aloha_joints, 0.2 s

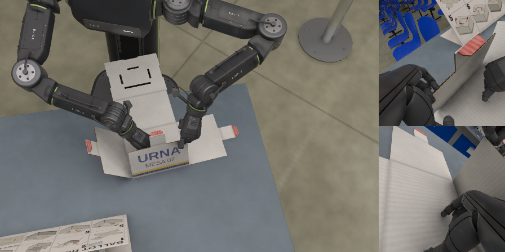R joints 71 5 -92 85 66 -48 9, 444 173 15, 0 1 -100, 26 97 1, 40, tips 12 3 105, 12 75 107, 5 37 60, -8 34 54, -18 33 48. L joints 79 88 -86 130 68 -53 63, 431 286 123, -5 -32 -95, -99 -12 9, 30, tips 13 -10 91, 13 -69 92, 5 -36 63, -8 -34 56, -18 -33 50. Torso joints 666. Base. Camera 1067 343 1489, -44 -2 -90, -16 98 6
[1.383, 1.537, -1.498, 2.277, 1.180, -0.933, 1.101, 0.37, 0.013, -0.010, 0.091, 0.013, -0.069, 0.092, 0.005, -0.036, 0.063, -0.008, -0.034, 0.056, -0.018, -0.033, 0.050, 1.239, 0.086, -1.605, 1.487, 1.154, -0.834, 0.152, 0.50, 0.012, 0.003, 0.105, 0.012, 0.075, 0.107, 0.005, 0.037, 0.060, -0.008, 0.034, 0.054, -0.018, 0.033, 0.048, 0.666, 0.000, 0.000, 0.000]

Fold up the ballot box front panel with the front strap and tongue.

[1.389, 1.529, -1.492, 2.266, 1.194, -0.941, 1.092, 0.36, 0.013, -0.011, 0.091, 0.013, -0.068, 0.091, 0.005, -0.036, 0.063, -0.008, -0.034, 0.056, -0.018, -0.033, 0.051, 1.222, 0.080, -1.619, 1.464, 1.149, -0.824, 0.141, 0.61, 0.012, -0.002, 0.105, 0.013, 0.081, 0.106, 0.005, 0.037, 0.060, -0.008, 0.034, 0.054, -0.018, 0.033, 0.049, 0.665, 0.000, 0.000, 0.000]
